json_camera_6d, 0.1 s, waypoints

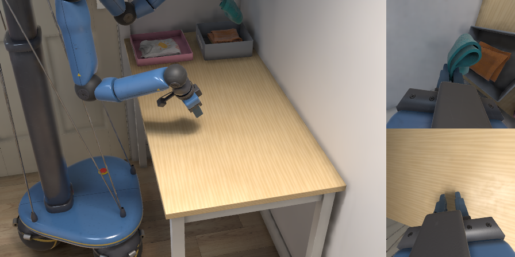R 11 -64 1784, 30 46 84, 49 68 -55, 23. L 145 -570 2194, 75 42 51, -63 69 35, 12. Base. Camera 1093, 0 -80 -60
{"right": {"position": [0.011, -0.064, 1.784], "rotation": [0.822, -0.569, 0.020, 0.485, 0.683, -0.547], "gripper": 0.023}, "left": {"position": [0.145, -0.570, 2.194], "rotation": [0.201, 0.584, -0.787, -0.627, 0.694, 0.355], "gripper": 0.012}, "base": [0.000, 0.000, 0.000]}

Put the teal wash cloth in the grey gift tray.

{"right": {"position": [0.010, -0.064, 1.783], "rotation": [0.816, -0.578, 0.027, 0.496, 0.676, -0.545], "gripper": 0.023}, "left": {"position": [0.144, -0.570, 2.192], "rotation": [0.201, 0.585, -0.786, -0.628, 0.693, 0.355], "gripper": 0.010}, "base": [0.011, 0.023, 0.000]}
